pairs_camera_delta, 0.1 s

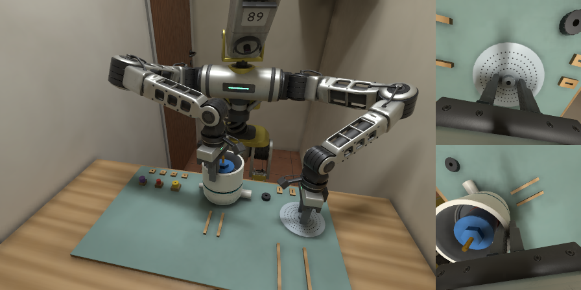R -12 94 680, -1 85 52, -44 47 -77, 7. L 263 216 693, -1 85 53, 20 -52 83, 35. Base. Camera 583, 1 -85 -53

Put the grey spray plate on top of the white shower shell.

R: position x=+0 y=+3 z=+2 rotation rx=+0.1 ry=+0.0 rz=-0.1 grip=-7 | L: position x=+0 y=+2 z=+1 rotation rx=+0.1 ry=+0.4 rz=+0.2 | base forward=+0 left=+0 turn_left=+0.0
